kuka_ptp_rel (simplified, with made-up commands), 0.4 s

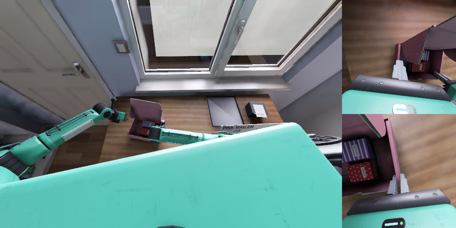R joints 21 12 -71 90 11 -86 92, 404 6 59, 20 -8 -98, -40 -92 0, 9. L joints 42 46 -73 93 60 -51 20, 562 206 149, 21 -32 -92, -46 -86 20, 0. Torso joints 876. Base. Head -12 60. Camera 119 -12 890, 49 -11 -87, -21 -98 0

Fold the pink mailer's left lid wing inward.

R: GRIP(0.0)
L: PTP_REL {A1 8.07, A2 0.37, A3 -1.26, A4 -2.14, A5 11.80, A6 -9.98, A7 -28.97}
L: GRIP(40.0)
